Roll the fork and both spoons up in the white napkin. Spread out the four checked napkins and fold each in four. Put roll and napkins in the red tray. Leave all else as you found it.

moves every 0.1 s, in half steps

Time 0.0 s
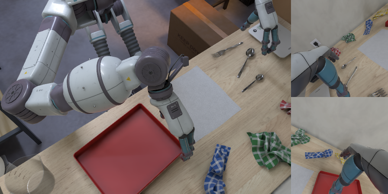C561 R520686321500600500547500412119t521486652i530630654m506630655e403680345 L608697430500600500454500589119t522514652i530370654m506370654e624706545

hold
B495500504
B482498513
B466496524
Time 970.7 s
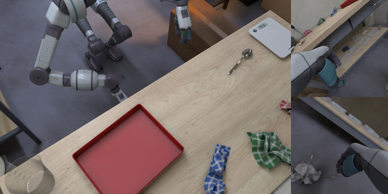C561 R459911462500600500561500421000t521554653i530567655m506563654e330832479 L544764496500600500464500593050t522477653i530407654m506407655e587761610

Rt501501500i500499500
hold
Rt500502499
Rt500502499m499500500
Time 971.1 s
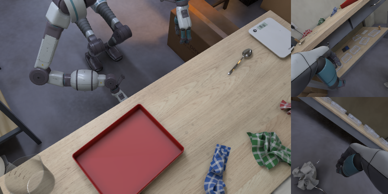C561 R459911462500600500561500421000t521553653i530568655m507563654e330832479 L544764496500600500464500593050t522477653i530407654m506407655e587761610

hold
Ri500498499
Rt501503499
hold
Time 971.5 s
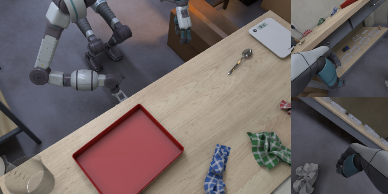C561 R459911462500600500561500421000t521553653i530568655m506563654e330832479 L544764496500600500464500593050t522477653i530407654m506407655e587761610

hold
hold
hold
hold
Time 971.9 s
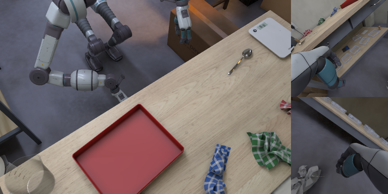C561 R459911462500600500561500421000t521553653i530568655m506564654e330832479 L544764496500600500464500593050t522477653i530407654m506407655e587761610

hold
hold
hold
hold
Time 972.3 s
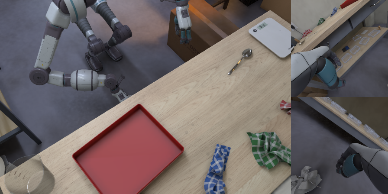C561 R459911462500600500561500421000t521553653i530568655m506564654e330832479 L544764496500600500464500593050t522477653i530407654m506407655e587761610

hold
hold
hold
hold
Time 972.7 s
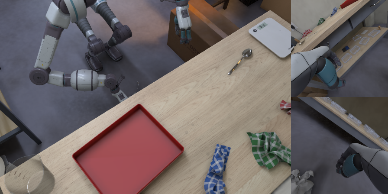C561 R459911462500600500561500421000t521553653i530568655m506564654e330832479 L544764496500600500464500593050t522477653i530407654m506407655e587761610

hold
hold
hold
hold
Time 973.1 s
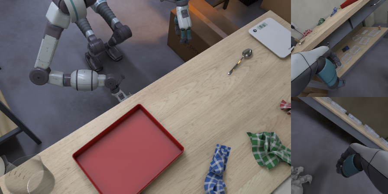C561 R459911462500600500561500421000t521553653i530568655m506564654e330832479 L544764496500600500464500593050t522477653i530407654m506407655e587761610

hold
hold
hold
hold
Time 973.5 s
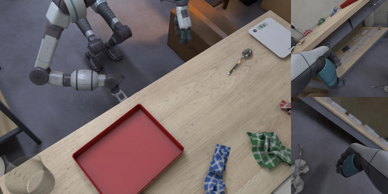C561 R459911462500600500561500421000t521553653i530568655m506564654e330832479 L544764496500600500464500593050t522477653i530407654m506407655e587761610

hold
hold
hold
hold
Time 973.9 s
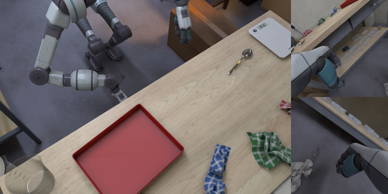C561 R459911462500600500561500421000t521553653i530568655m506564654e330832479 L544764496500600500464500593050t522477653i530407654m506407655e587761610

hold
hold
hold
hold
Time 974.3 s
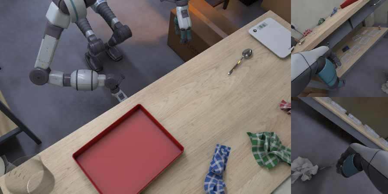C561 R459911462500600500561500421000t521553653i530568655m506564654e330832479 L544764496500600500464500593050t522477653i530407654m506407655e587761610

hold
hold
hold
hold
